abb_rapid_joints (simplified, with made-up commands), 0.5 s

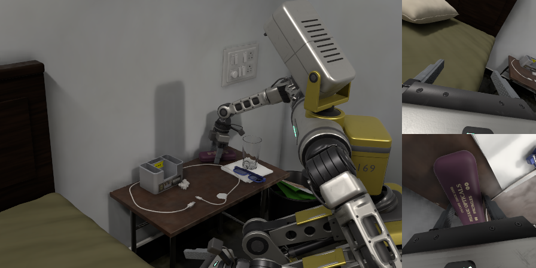R joints 22 83 -50 69 102 -53 -42, 358 -594 16, 19 7 -98, -34 94 0, 67. L joints -40 37 42 126 93 -42 143, 379 377 204, 88 -36 -32, -36 -93 6, 110. Torso joints 67. Camera 269 1211 894, 8 -92 -39, -99 -10 4
T_ROB_R: MoveAbsJ [21.5,82.7,-49.5,69.5,102.1,-52.6,-41.6], v10, fine, tool0;
T_ROB_R: g_MoveTo 67.2;
T_ROB_L: MoveAbsJ [-39.6,37.3,42.3,126.1,92.7,-41.6,142.8], v10, fine, tool0;
T_ROB_L: g_MoveTo 110.0;
Set_torso [67.4];

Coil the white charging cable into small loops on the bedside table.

T_ROB_R: MoveAbsJ [21.4,84.7,-49.1,71.3,102.9,-53.1,-41.0], v20, fine, tool0;
T_ROB_R: g_MoveTo 69.3;
